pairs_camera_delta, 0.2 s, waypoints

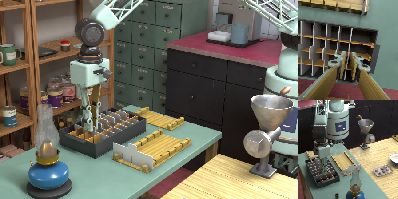R -211 89 1636, -3 94 35, -59 26 -76, 14. Camera 747, 3 -94 -35

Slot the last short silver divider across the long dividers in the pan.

position x=+1 y=-6 z=-3 rotation rx=+0.4 ry=-0.1 rz=+0.0 grip=+6
